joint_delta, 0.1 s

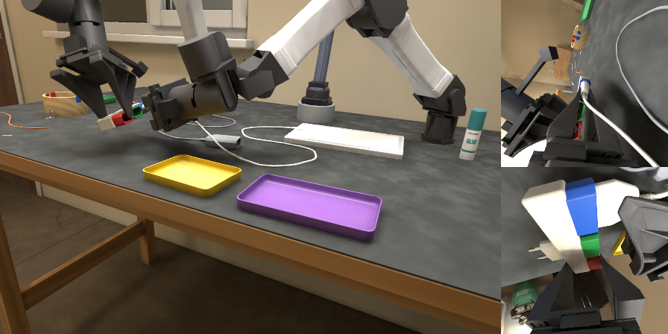R joints -3 23 93 46 65 -12, 465 -258 65, 31 40 -86, -28 90 32, 46. L joints 45 54 77 -19 43 81, 378 -232 76, -7 -96 -26, -11 26 -96, 12. Camera 926 203 206, -86 -36 -36, -40 92 4

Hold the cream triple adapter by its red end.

R501501500500501496490 L502510488499502502490
